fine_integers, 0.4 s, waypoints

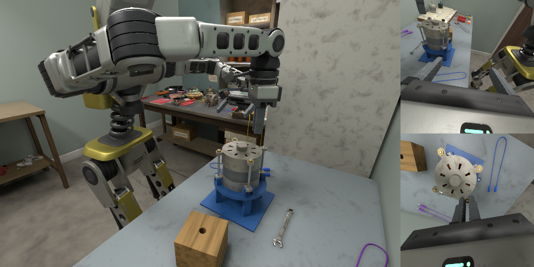R 514 -28 230, -1 1 -100, -39 92 1, 9. L 374 194 198, -18 -92 -35, -98 19 0, 110. Base. Camera 592 -541 426, -41 83 -39, 90 43 -2
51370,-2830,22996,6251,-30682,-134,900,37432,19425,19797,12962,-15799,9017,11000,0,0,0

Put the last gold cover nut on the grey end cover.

53628,-2696,20464,7300,-30524,-30,24,37431,19436,19786,12957,-15797,9017,11000,8,-7,-2
